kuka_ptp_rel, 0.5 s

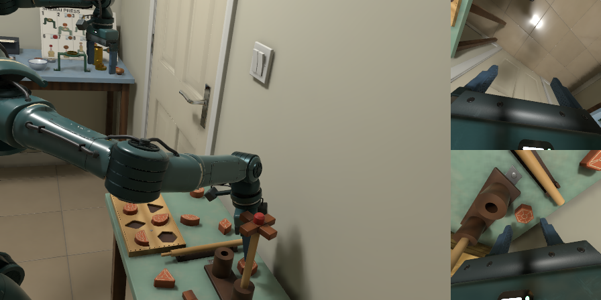R joints 90 81 -105 86 -102 69 -115, 435 -570 866, 13 -20 -97, 83 55 0, 58. L joints 113 32 -98 81 -71 97 -131, 513 165 1093, 0 0 -100, 0 100 0, 110. Torso joints 376. Base. Camera -249 -979 1465, 72 56 -42, 66 -74 15

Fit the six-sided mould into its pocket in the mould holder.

R: PTP_REL {A1 -1.35, A2 -0.49, A3 -0.54, A4 -0.68, A5 -0.04, A6 -1.85, A7 0.27}
L: PTP_REL {A1 -0.01, A2 -0.03, A3 -0.01, A4 -0.06, A5 0.00, A6 0.00, A7 -0.03}
